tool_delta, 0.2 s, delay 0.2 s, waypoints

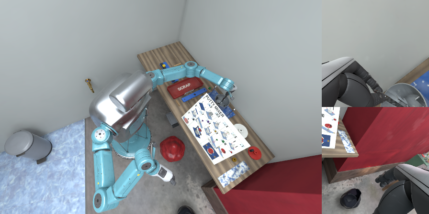R 78 832 47, 0 100 0, 85 0 -53, 96, tips 15 -12 123, 21 106 124, 4 106 125. L 581 923 609, 6 100 4, -84 7 -54, 0, tips 16 -39 124, 17 -54 126, 6 -45 63. Base. Camera 1107, 7 88 46, 100 -8 0

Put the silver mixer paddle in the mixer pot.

R500500500500500500500 L500500505500500500501t504475489i504526487m500500500 B500500500
